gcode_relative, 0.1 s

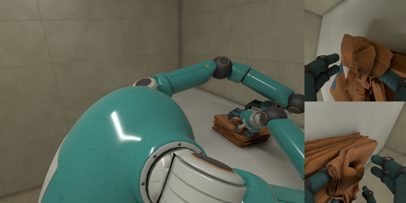R 486 213 102, 11 84 -53, -36 53 77, 57, tips 0 -38 145, 12 36 147, -12 36 147. L 608 264 105, -2 84 -55, 30 -52 -80, 56, tips 0 37 146, 12 -36 146, -12 -36 147. Base. Camera -11 -421 490, 17 92 -34, 98 -20 -5

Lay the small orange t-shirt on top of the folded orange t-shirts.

T1 G91 G1 X-0.6 Y0.8 Z1.3 A0.0 B0.0 C0.0 S64.8
T2 G91 G1 X-0.3 Y0.0 Z0.3 A0.0 B0.0 C0.0 S60.6
